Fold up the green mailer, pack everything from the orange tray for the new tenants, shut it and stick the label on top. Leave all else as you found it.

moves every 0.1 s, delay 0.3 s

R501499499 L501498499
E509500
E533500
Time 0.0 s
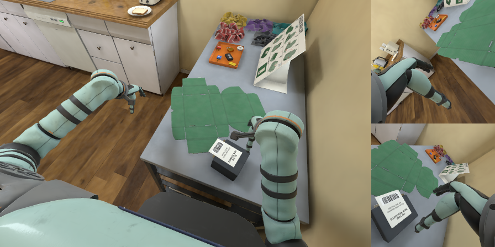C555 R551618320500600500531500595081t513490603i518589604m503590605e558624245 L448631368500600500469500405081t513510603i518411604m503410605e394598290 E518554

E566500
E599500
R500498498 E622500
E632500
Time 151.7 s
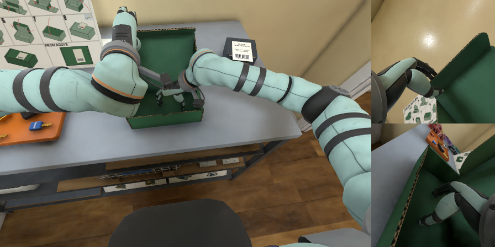C560 R490616336500600500403500522067t512501605i518581606m504579607e581575306 L470559342490562577508578438031t513482605i518439605m503440605e402557288 E492550

R537480492502506504500 L462510485480531505500
R548495494502507505500 L462510486481529504500
R554500498503508506500 L459509491484516501500e488473453
R555500503504510507500 L454513496486500499500e494484468
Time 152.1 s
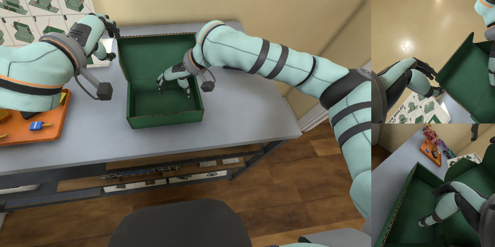C560 R495599334499600501403498525070t512498605i518581606m504580606e588565308 L458562334511579560477561424031t513482605i518438606m503439605e378539264 E492550

R553496507504511508500 L453519498488486499500e496495479
R548489510505513509500 L453523500490477499500
R539476513507516512500 L453524501490474499500
R530464517508518514500 L453523501490474500500
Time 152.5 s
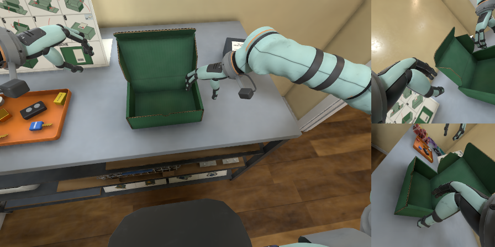C560 R516597334490599508408487536070t512498605i518581606m503580606e609564293 L439568329520591535458540419031t513482605i518439606m503439605e370528241 E492550

R524459518508520515500 L452523501491473500500
R520461517508519514500 L452524502491473500500
R512475510506511509500 L453523502491473501500
R504491504502504503500 L453523502491473501500
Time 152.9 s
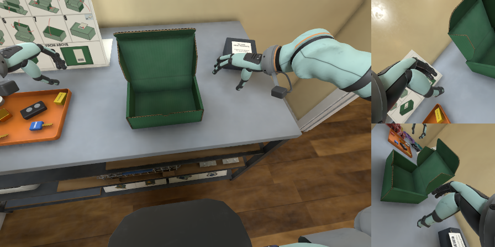C560 R533587341475595521422468554070t512498605i518581606m503580606e623557278 L418579329511596526491527404031t513482605i518439606m503439605e369528236 E492550

L452523502491473500500
L452523502491473500500
L452523502491473501500e503507519
L456521501492475501500e504505520
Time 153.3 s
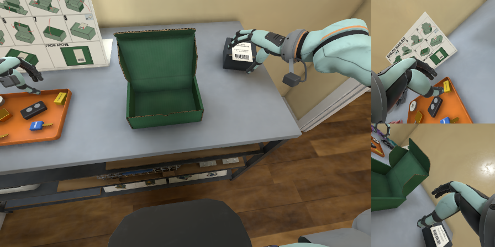C560 R538576346468589533438454564070t512498605i518581606m503580606e626553273 L397590330503599515530513406031t513482605i518439606m503439605e368530237 E492550

L473512501495484501500e503505515
L491503500
hold
hold
